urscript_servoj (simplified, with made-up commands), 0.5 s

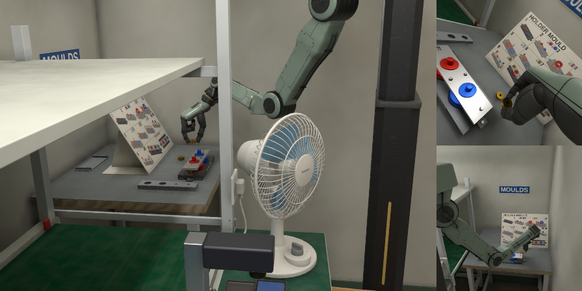R joints 33 28 76 34 -84 -61, 659 -225 887, 4 1 -100, 86 51 4, 10, tips 19 35 148, 21 76 150, 8 52 80, -13 49 71. Torso joints 697. Base. Camera -59 1437 1371, 33 -90 -27, -94 -33 -3
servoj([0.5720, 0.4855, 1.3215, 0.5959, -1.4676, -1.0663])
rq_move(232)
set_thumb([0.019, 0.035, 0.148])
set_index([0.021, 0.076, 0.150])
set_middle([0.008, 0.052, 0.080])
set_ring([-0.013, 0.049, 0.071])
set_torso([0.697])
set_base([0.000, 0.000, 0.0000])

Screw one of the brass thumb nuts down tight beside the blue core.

servoj([0.5977, 0.3872, 1.4732, 0.6395, -1.6004, -1.1394])
rq_move(255)
set_thumb([0.021, 0.048, 0.144])
set_index([0.022, 0.063, 0.146])
set_middle([0.008, 0.054, 0.076])
set_ring([-0.013, 0.051, 0.067])
